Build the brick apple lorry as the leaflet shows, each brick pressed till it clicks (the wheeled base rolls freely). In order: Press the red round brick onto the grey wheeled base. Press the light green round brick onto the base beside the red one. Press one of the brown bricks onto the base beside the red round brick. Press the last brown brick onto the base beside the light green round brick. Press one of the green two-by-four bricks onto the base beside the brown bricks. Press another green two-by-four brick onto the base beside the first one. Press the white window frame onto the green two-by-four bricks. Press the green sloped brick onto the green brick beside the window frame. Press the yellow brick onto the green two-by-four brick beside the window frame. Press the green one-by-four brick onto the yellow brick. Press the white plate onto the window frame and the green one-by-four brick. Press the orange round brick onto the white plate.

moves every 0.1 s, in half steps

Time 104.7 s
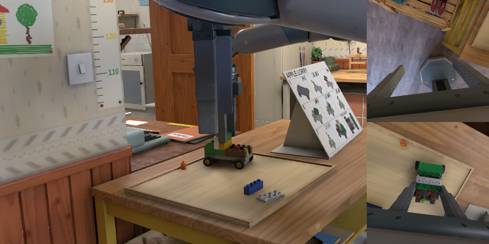C511 R533580578499600500545500589063e617498565 L514532409500600500525500597128e509484327

hold
R504520498
hold
hold
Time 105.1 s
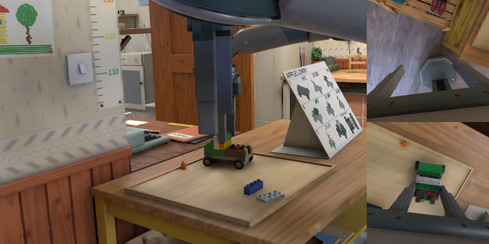C511 R533580578499600500545500589062e616498565 L514532409500600500525500597128e509484327

hold
R506510496
R506502496
R504498496
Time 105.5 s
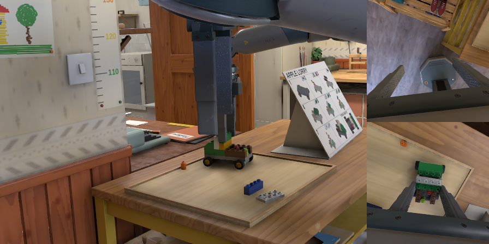C511 R533580578500600500545500589062e617498565 L513532409500600500525500597128e509484327

R504498496498498498514
hold
R504498496500500500500
hold
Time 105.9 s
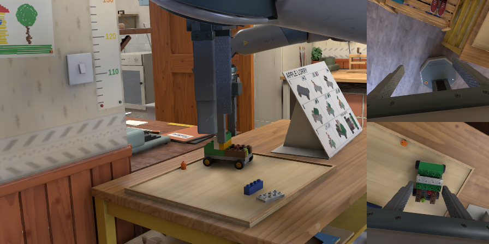C511 R533580578500600500544500590076e617498565 L513532409500600500525500597128e509484327

hold
hold
R502478498
R502454498
R502420496
